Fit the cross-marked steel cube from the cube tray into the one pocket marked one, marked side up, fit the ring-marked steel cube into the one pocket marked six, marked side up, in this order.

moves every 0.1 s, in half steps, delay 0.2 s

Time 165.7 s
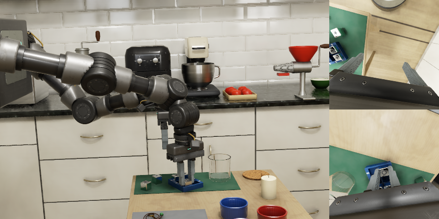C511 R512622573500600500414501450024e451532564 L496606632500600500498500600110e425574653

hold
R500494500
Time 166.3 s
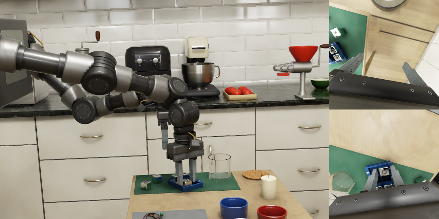C511 R512621573500600500414501450036e451531563 L496606632500600500498500600110e425574653

R497412499
R498404501501500502540
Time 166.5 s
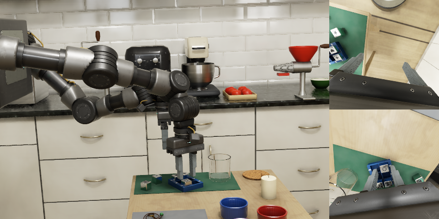C511 R512615573501600500414501450036e452527561 L496606632500600500498500600110e425574653

R498406501501500502540
R498428501499500503540
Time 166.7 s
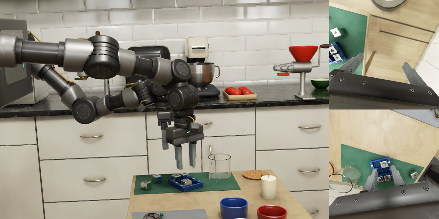C511 R512606573501600500414501450044e454520557 L496606632500600500498500600110e425574653

R498450501498500501540
R498476501500500500530
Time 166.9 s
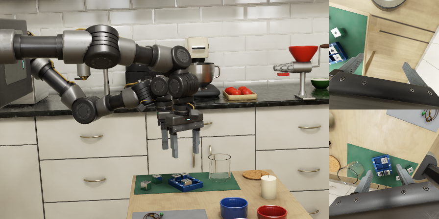C511 R512597573500600501414501450073e455513554 L496606632500600500498500600110e425574653

R499490498
hold
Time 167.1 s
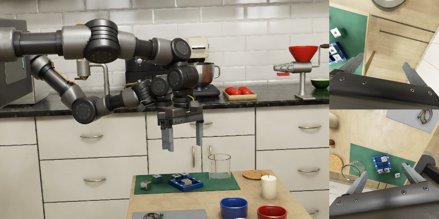C511 R512593573500600500414500450102e455509554 L496606632500600500498500600110e425574653

hold
hold
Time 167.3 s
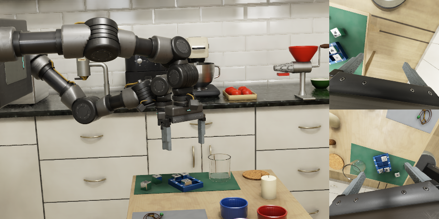C511 R512592573501600500414501450110e455508552 L496606632500600500498500600110e425574653

R499500503
hold
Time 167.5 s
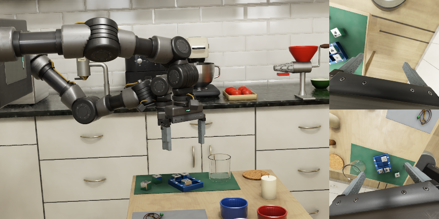C511 R512592573501600500414501450110e455508552 L496606632500600500498500600110e425574653

hold
hold
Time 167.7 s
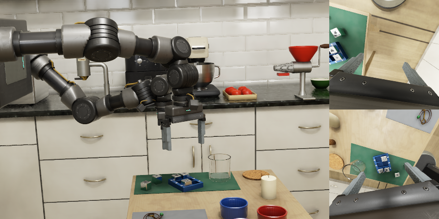C511 R512592573500600500414501450110e455508552 L496606632500600500498500600110e425574653

hold
hold
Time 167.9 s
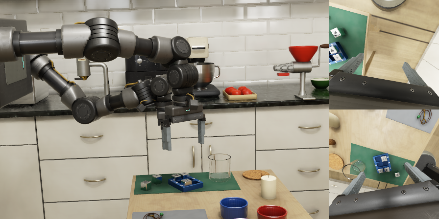C511 R512592573500600500414501450110e455508552 L496606632500600500498500600110e425574653

hold
hold
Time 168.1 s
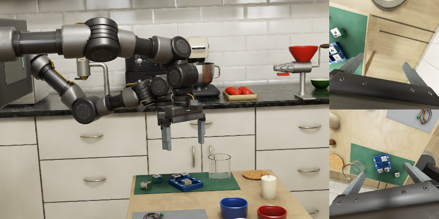C511 R512592573500600500414501450110e455508552 L496606632500600500498500600110e425574653

hold
hold
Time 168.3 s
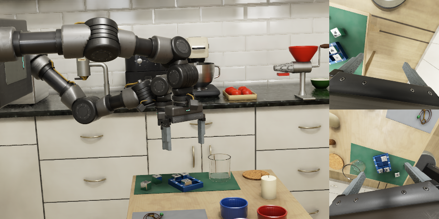C511 R512592573500600500414501450110e455508552 L496606632500600500498500600110e425574653

done
